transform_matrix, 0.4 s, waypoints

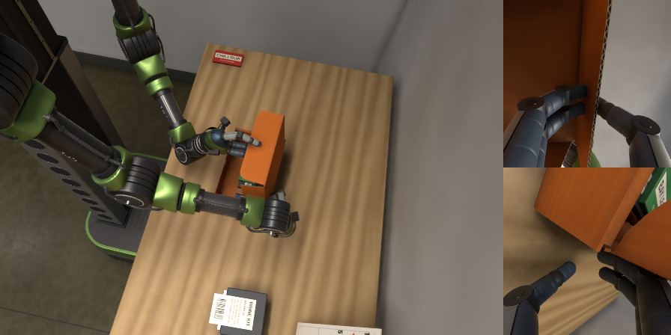R 586 -73 48, -8 70 -70, -50 58 64, 26, tips 0 -22 145, 12 20 147, -12 21 147. L 485 1 240, 97 0 23, -23 0 97, 0, tips 0 8 142, 12 -8 144, -12 -7 143. Base. Camera 561 -511 1200, -7 42 -91, 98 22 2
right matrix: -0.864 -0.496 -0.084 0.586 -0.404 0.584 0.704 -0.073 -0.301 0.642 -0.705 0.048; gripper: 0.026; thumb: 0.000 -0.022 0.145; index: 0.012 0.020 0.147; middle: -0.012 0.021 0.147
left matrix: 0.000 -0.234 0.972 0.485 1.000 0.001 0.001 0.001 -0.002 0.972 0.234 0.240; gripper: 0.000; thumb: 0.000 0.008 0.142; index: 0.012 -0.008 0.144; middle: -0.012 -0.007 0.143
base: 0.000 0.000 0.000

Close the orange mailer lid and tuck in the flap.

right matrix: -0.867 -0.492 -0.079 0.585 -0.397 0.587 0.706 -0.073 -0.301 0.643 -0.704 0.047; index: 0.012 0.021 0.146; middle: -0.012 0.022 0.146
left matrix: -0.001 -0.241 0.971 0.502 1.000 0.001 0.001 0.000 -0.001 0.971 0.241 0.219; thumb: 0.000 -0.014 0.128; index: 0.012 0.007 0.137; middle: -0.012 0.006 0.137
